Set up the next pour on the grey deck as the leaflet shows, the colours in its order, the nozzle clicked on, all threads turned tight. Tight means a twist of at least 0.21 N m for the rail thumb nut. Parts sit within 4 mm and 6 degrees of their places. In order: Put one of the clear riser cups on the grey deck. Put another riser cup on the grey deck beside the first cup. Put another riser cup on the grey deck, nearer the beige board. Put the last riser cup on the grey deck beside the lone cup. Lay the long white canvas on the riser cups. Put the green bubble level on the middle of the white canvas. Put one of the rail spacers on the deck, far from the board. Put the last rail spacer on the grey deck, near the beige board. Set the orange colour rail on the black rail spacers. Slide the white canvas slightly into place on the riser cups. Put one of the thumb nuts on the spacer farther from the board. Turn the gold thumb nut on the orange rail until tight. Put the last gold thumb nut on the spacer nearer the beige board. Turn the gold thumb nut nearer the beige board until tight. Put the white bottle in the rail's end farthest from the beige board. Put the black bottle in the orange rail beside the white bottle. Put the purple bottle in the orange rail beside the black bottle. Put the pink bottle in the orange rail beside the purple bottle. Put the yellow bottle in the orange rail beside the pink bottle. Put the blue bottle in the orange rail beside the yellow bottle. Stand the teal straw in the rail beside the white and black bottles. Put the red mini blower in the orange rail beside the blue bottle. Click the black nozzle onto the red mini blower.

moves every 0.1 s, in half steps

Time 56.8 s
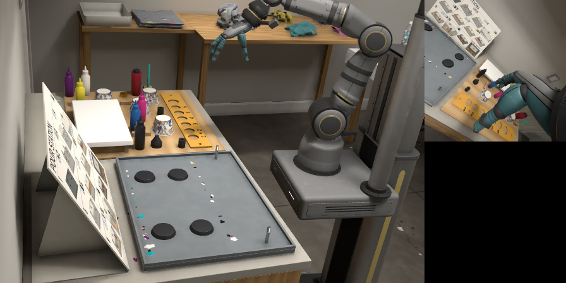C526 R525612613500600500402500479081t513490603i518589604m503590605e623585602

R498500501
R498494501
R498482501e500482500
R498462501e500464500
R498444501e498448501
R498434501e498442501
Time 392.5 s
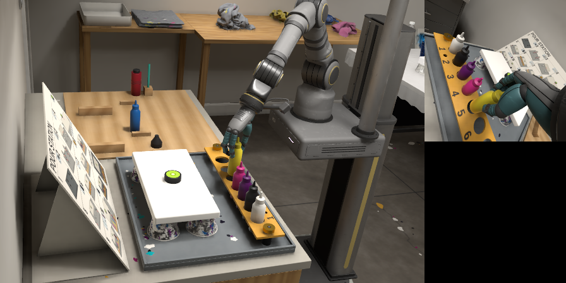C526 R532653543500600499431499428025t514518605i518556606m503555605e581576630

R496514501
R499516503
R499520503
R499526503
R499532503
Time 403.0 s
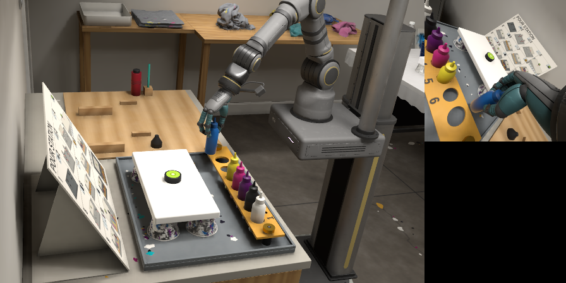C526 R518650563499600500425499433025t512519605i519557606m503556605e580572640

R574516436499484498500
R545518463
R522512480
R509504494500498500500
hold
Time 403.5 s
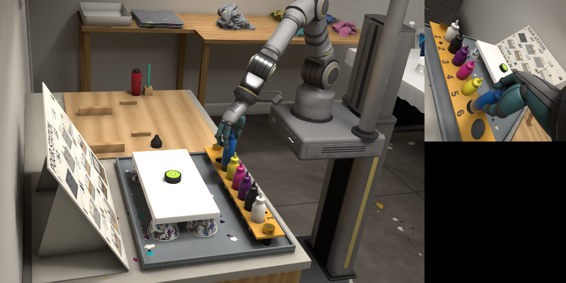C526 R528652555500600500430500428025t512519605i519557606m503556605e582573637

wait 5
R497498503
hold
hold
hold
R499502503496500500500
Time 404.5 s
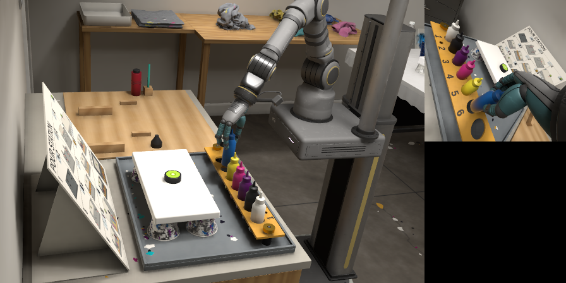C526 R528652555500600500431500428025t512519605i519557606m503556605e582573637

R497506503493500498500
R497510503
R497514503
R499518503
R499520503
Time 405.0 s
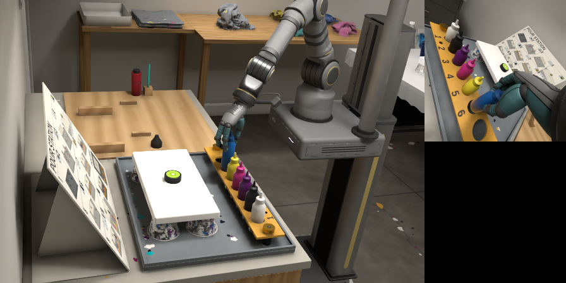C526 R528654555500600497430498428025t512519605i519557606m503556605e581573637

R499526503
R499532503
R499538503
R500540500
R499532503
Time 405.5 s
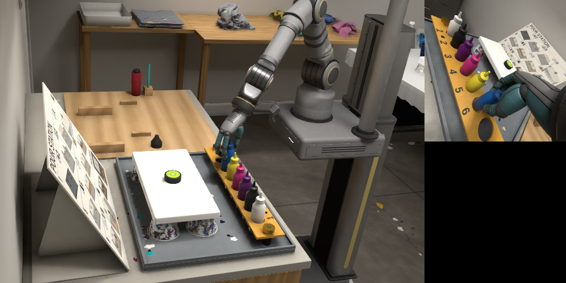C526 R528661555500600497431498428025t512519605i519557606m503556605e580574634

R501524502
Rt504522493
hold
R498500501
hold
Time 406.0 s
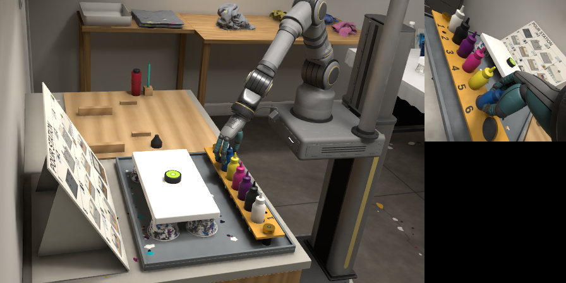C526 R528664555500600497430498428025t513519604i519557606m503556605e580575633

hold
hold
Rt501516496i498487496m500496499
Rt500506499i499496499m500498500
Rt500499500i500501500m500501500
Rt500499500i501501500m500501500
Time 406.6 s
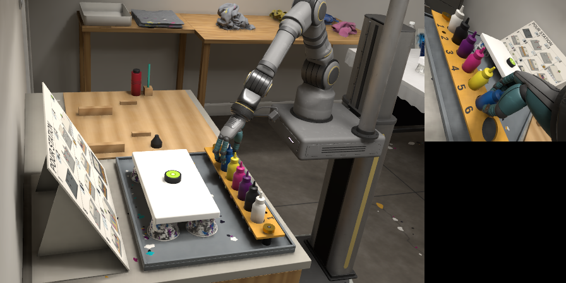C526 R528664555500600497431498428027t513518605i518558606m503557606e580575633

Rt500499500i501502500m500502500
Rt500498500i500502500m500502500
Rt500495500i500507500m500506500
Rt500493500i499508500m500508500
Rt500496500i499505499
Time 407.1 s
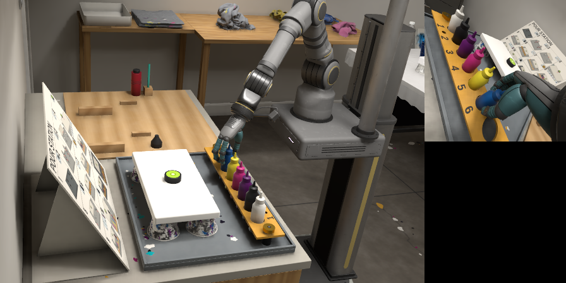C526 R528664555500600497430498428039t513513605i519565606m503563606e580575633

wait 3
Rt500501500
hold
R499494503
R499466503
R499436503
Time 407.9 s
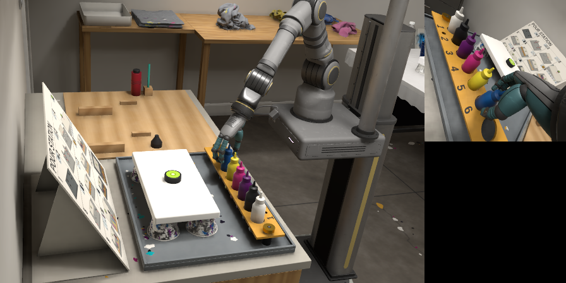C526 R528662555500600497431498428042t513512605i518567605m503566606e580575633

R498414501
R501412502
R500436500
R501462502
hold
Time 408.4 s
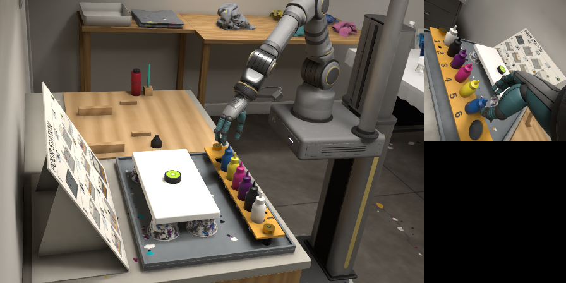C526 R528649555500600497431498428042t513512605i518567605m503566606e582572638

hold
hold
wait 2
Rt500497500i500503501m501496498
Rt500491501i498511501m501483489
Rt500483500i497516500m501473473
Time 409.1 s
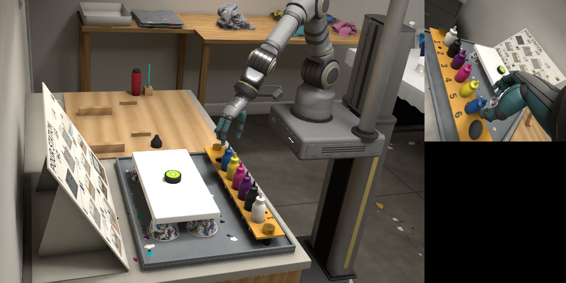C526 R528649555500600497431498428046t513506605i517574606m504554598e582572639

Rt500481498i496515498m501477465
Rt500486498i497512498m501488473
hold
Rm501498494
Rm500500495
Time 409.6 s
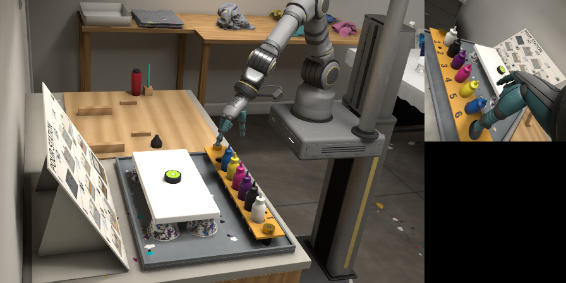C526 R528649555500600497431498428061t513490603i513589604m505536565e582572639

hold
R495500504t500506501i500493501
R472496528500510500500t500512501i500487501
R446494558500522500500t500515501i500484501
R422492587500532500500t500512500i500486500
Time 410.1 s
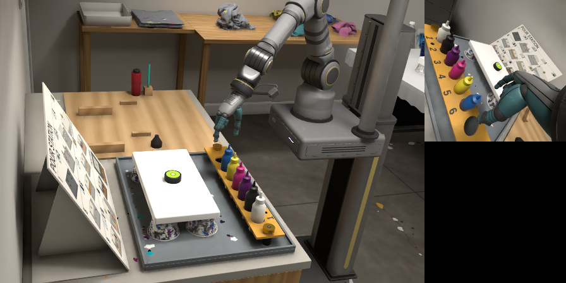C526 R524648559500600497426498432041t513503605i513574605m505537562e582572639

R409490602500536500500t500512500i500486500
R406492610502538499500t500513500i500487500
R406490615502538499500t500512500i500488500
R409492618502538499500t500510500i500496500
R410492620502536499500t500507500i500496500
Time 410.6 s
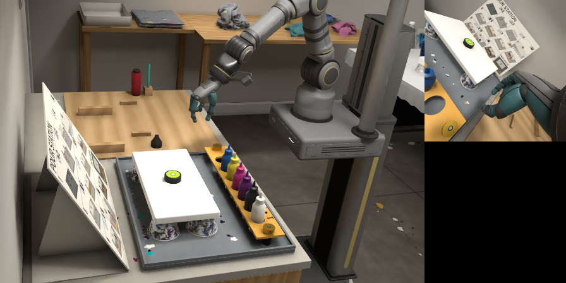C526 R506647580500600497412499453016t513519605i513559605m505537562e582570644

R413494623500536500500t500502499i500495499
R416492624500536500500t499500500i499500500
R419492627500536500500t500503500i500498500
R423492627502536499500t501511498i501492498m500500498
R426492628502534499500t500501500i500499500m500500501
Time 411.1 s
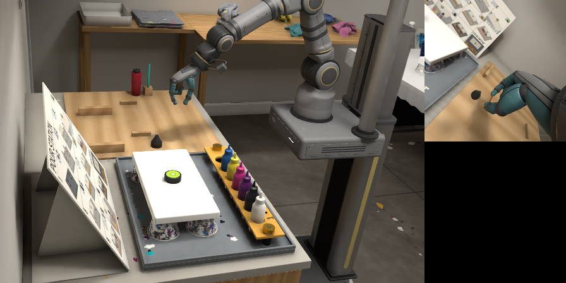C526 R490645604500600498403499475006t513526604i514552604m505537561e580570648

R429494631502534499500m500500501
R432494632502534499500t499496501
R435494635500536500500
R439492634500536500500
R442492637501536502500
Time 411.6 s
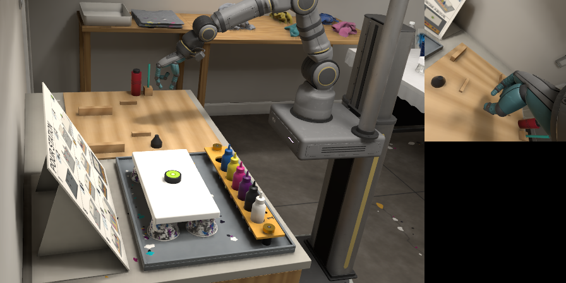C526 R477644630500600498400500498011t513523605i513555605m505537562e576571652

R445492638502536499500
R447492639502536499500
R450494640502536499500
R453494641503536501500
R457494642503538501500
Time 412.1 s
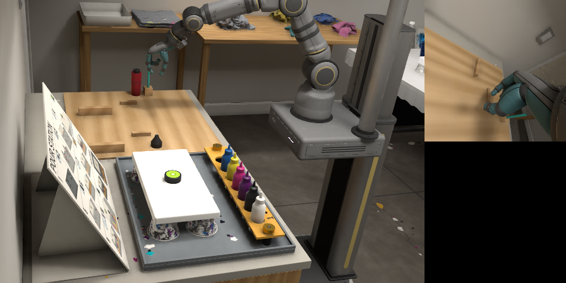C526 R467643657500600499403500522011t513523605i513555605m505537562e570574656

R459492641500538500500
R460492643500540500500
R462492644500540500500
R464494643502542499500
R467496640503540501500
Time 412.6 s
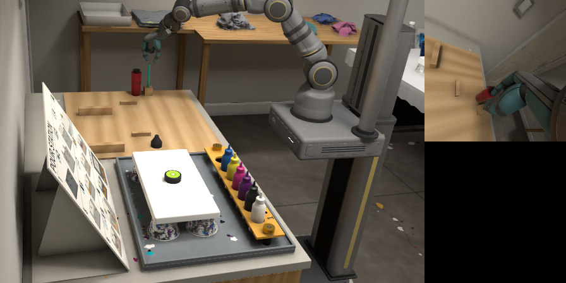C526 R460642684500600499412501548011t513523605i513555605m505537562e561581661

R473512616503534501500
R481528587503526501500
R489530549
hold
hold
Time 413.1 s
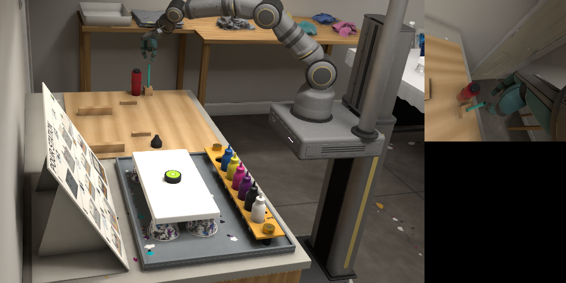C526 R456645698500600500420500559011t513523605i513555605m505537562e554587665

hold
R500502500
hold
R500502500
R503514501e501500508
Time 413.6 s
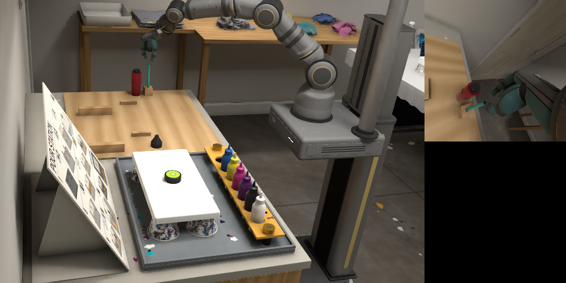C526 R456646698500600500420500559011t513523605i513555605m505537562e554588665

R504528500
R506544500
R504552499
R502542499
R500526500
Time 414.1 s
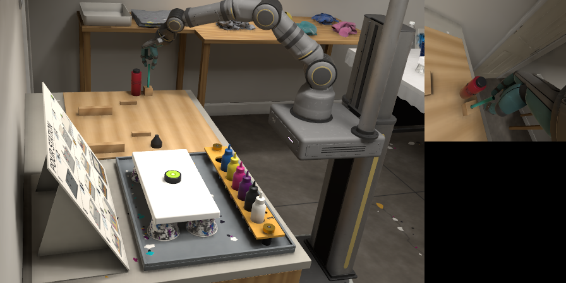C526 R457654698500600500420500559011t513523605i513555605m505537562e554588665

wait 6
R502500499
hold
hold
hold
Rt500503500i499499500
Rt500506500i500497500
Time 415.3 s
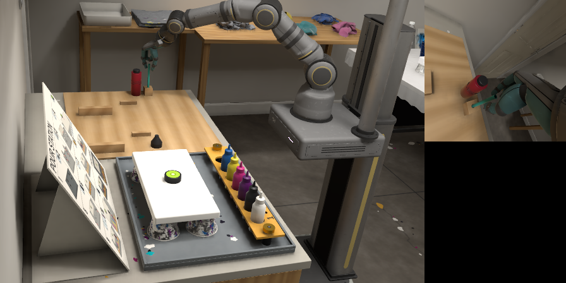C526 R457655698500600500420500559010t513524605i513555605m505537562e554588665

Rt500506500i500496500
Rt500505500i500496500
Rt500505500i500496500
Rt500505500i500496500
Rt500505500i501496500
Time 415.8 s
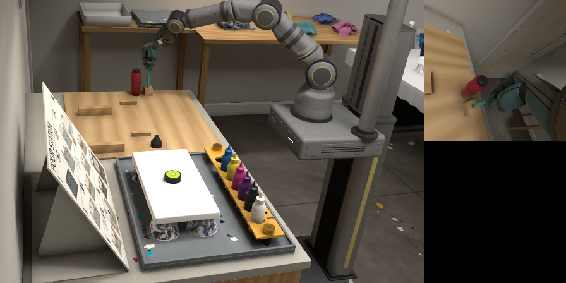C526 R457655698500600500420500559000t513531605i513550605m505537562e554588665

Rt500503500i500498500
Rt500505498i500496498m500500499
Rt501508497i501492497m500500497
R500498500
R500484500t501508497m500500497
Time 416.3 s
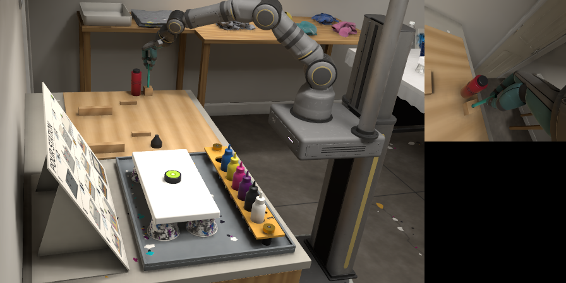C526 R457655698500600500420500559000t513533605i513549605m505537560e554588665

R500468500i501492497m500500497
R500454500
R500446500
R499430498m500500497
R500414496
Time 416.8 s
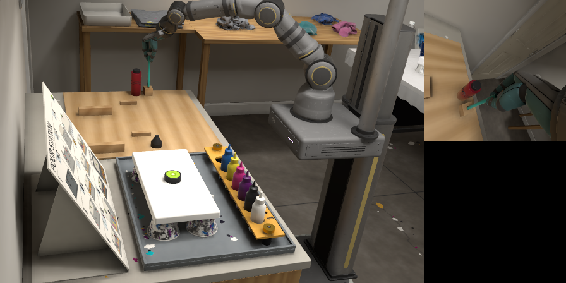C526 R457645698500600500420500559000t513533604i513548605m505537556e555587665

R507404469500494500500
R519406439499486498500i501493498m500500498
R529428400499476498500
R537454376499470498500
R542476361500466500500m500501498
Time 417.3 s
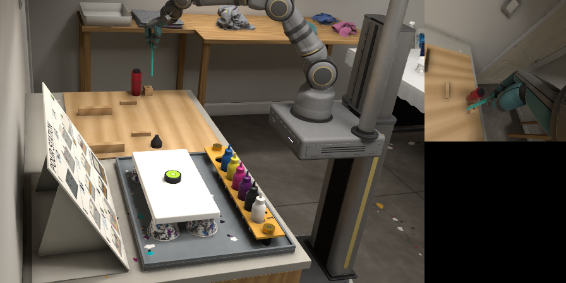C526 R462630683500600500413500549000t513533604i513549605m505537554e562580662

R546486355500466500500
R547490352500466500500
R547492352499466498500
R547492352499468498500
R550492354499468498500
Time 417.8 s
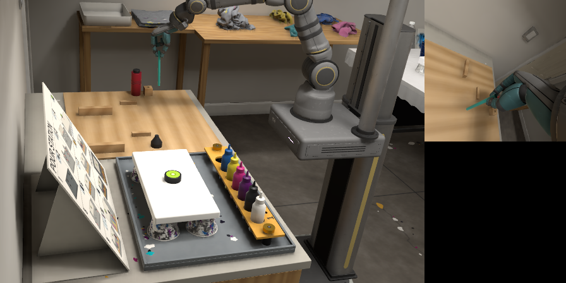C526 R471629654500600501404500529000t513533604i513549605m505538552e573572656

R552492353497468499500
R552492355499468498500
R555492356499470498500
R556492358499470498500
R558492359500470500500
